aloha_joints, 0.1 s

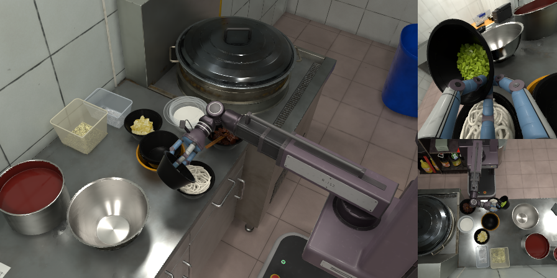R joints 5 59 80 72 -88 55, 657 186 142, 12 94 -31, 55 -32 -77, 0, tips 0 -10 146, 7 4 145, -4 4 146. Torso joints 538. Camera 167 922 1256, 30 -60 -74, -87 -50 5
[0.080, 0.059, 0.080, 1.259, -1.528, 0.954, 0.00, 0.000, -0.010, 0.146, 0.007, 0.004, 0.145, -0.004, 0.004, 0.146, 0.538]

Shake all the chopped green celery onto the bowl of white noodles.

[0.083, 0.059, 0.080, 1.271, -1.531, 0.953, 0.00, 0.000, 0.004, 0.139, -0.005, -0.003, 0.136, 0.011, -0.006, 0.135, 0.523]
